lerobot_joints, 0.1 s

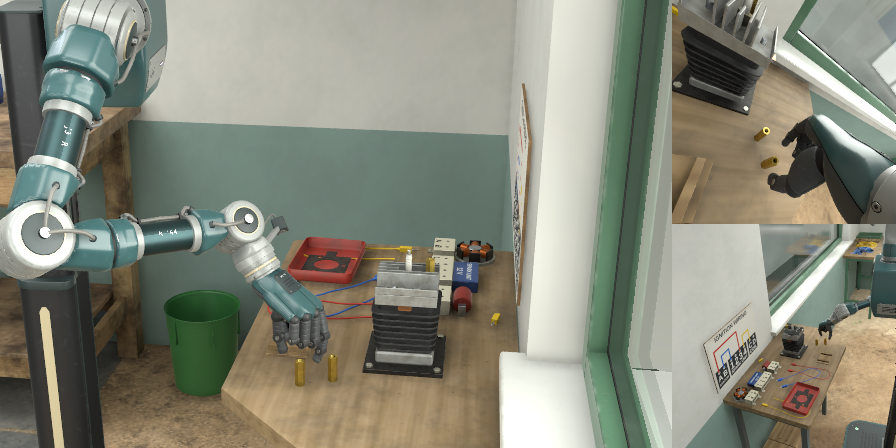R joints -16 44 -25 121 -6 -70 72, 365 -242 64, 0 0 -100, 90 -44 0, 30, tips 16 16 125, 15 78 126, 7 43 74, -10 40 66, -21 39 60. Torso joints 876. Base. Camera 475 -1678 829, -3 93 -36, 100 4 0
{"j1.pos": -15.7, "j2.pos": 43.6, "j3.pos": -25.0, "j4.pos": 120.5, "j5.pos": -6.1, "j6.pos": -70.3, "j7.pos": 72.3, "grip.pos": 31, "thumb_x.pos": 15.6, "thumb_y.pos": 15.8, "thumb_z.pos": 124.7, "index_x.pos": 15.3, "index_y.pos": 77.7, "index_z.pos": 125.6, "middle_x.pos": 6.6, "middle_y.pos": 43.5, "middle_z.pos": 74.4, "ring_x.pos": -9.8, "ring_y.pos": 40.0, "ring_z.pos": 66.1, "little_x.pos": -20.9, "little_y.pos": 38.8, "little_z.pos": 60.0, "t1.pos": 875.8, "forward.pos": 0.0, "left.pos": 0.0, "turn_left.pos": 0.0}

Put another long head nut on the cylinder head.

{"j1.pos": -16.3, "j2.pos": 44.6, "j3.pos": -26.1, "j4.pos": 118.2, "j5.pos": -6.2, "j6.pos": -65.1, "j7.pos": 70.9, "grip.pos": 15, "thumb_x.pos": 15.6, "thumb_y.pos": 27.8, "thumb_z.pos": 124.7, "index_x.pos": 15.3, "index_y.pos": 65.7, "index_z.pos": 125.6, "middle_x.pos": 6.6, "middle_y.pos": 43.5, "middle_z.pos": 74.5, "ring_x.pos": -9.8, "ring_y.pos": 40.1, "ring_z.pos": 66.2, "little_x.pos": -20.7, "little_y.pos": 39.2, "little_z.pos": 59.8, "t1.pos": 875.8, "forward.pos": 0.0, "left.pos": 0.0, "turn_left.pos": 0.0}
